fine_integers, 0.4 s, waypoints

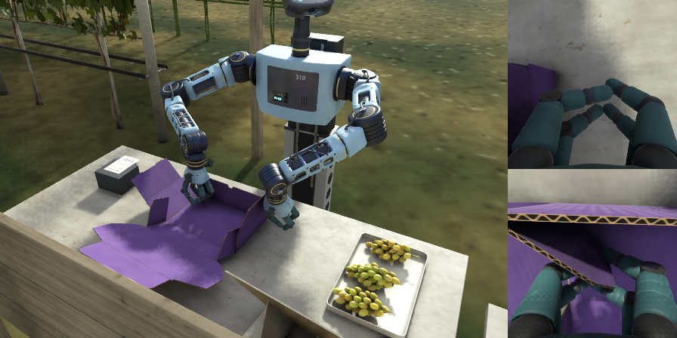R 486 -177 38, 8 0 -100, 2 100 0, 0, tips 15 4 124, 19 18 128, -19 2 123, -19 -8 126. L 473 140 67, -38 -5 -92, 3 100 -7, 0, tips 18 23 131, 19 13 111, -19 7 127, -19 22 130. Base. Camera 1341 543 856, -73 -42 -53, -49 87 -1
48564,-17695,3784,257,30600,6,0,1496,414,12437,1857,1804,12841,-1857,212,12284,-1857,-810,12574,47310,14015,6668,-670,-27466,917,0,1826,2323,13125,1857,1266,11118,-1857,678,12699,-1857,2219,13009,0,0,0

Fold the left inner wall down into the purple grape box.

50019,-19849,3604,586,30598,-82,0,1782,2207,10988,1857,-229,12043,-1857,-670,11763,-1857,625,11719,52509,17014,14725,-806,-30820,1299,0,1822,2319,13127,1857,1311,11080,-1857,697,12736,-1857,2130,12996,3,4,0
